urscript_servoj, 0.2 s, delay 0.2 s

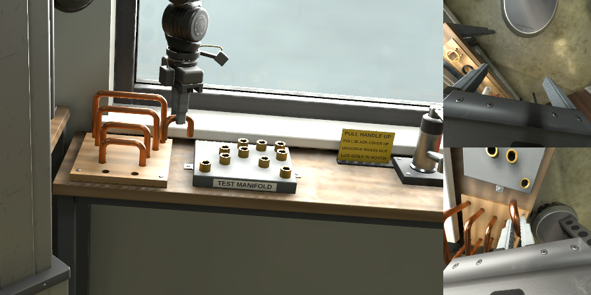R joints 4 118 -70 120 -21 0 28, 159 -627 887, 0 0 -100, -95 31 0, 14. L joints 135 -14 -112 121 -39 21 -134, 312 -50 1047, 0 0 -100, 0 100 0, 110. Torso joints 753. Camera -808 352 1445, 59 -69 -41, -73 -68 9
servoj([0.0632, 2.0582, -1.2255, 2.0880, -0.3641, 0.0086, 0.4848]) # right
rq_move(223) # right
servoj([2.3529, -0.2436, -1.9607, 2.1148, -0.6874, 0.3737, -2.3356]) # left
rq_move(0) # left
set_torso([0.753])

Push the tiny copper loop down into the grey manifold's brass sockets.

servoj([0.0595, 1.9975, -1.4242, 1.8526, -0.1968, 0.1495, 0.1102]) # right
rq_move(254) # right
